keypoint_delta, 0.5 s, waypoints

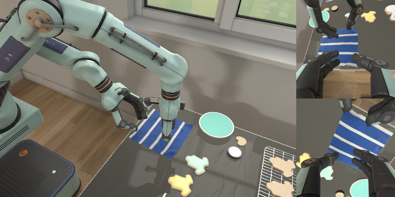R 74 648 552, 1 100 0, 16 -1 99, 39, tips 0 -32 177, 15 31 179, -15 30 178. L -41 640 594, 59 79 -16, -43 14 -89, 36, tips 0 30 176, 15 -29 178, -15 -28 178. Camera 1475, 0 66 75, 100 0 0

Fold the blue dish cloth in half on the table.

R489500548476500504524500496t500500500i500500500m500500500 L526506547517493510510490503t500500501i500500500m500500500
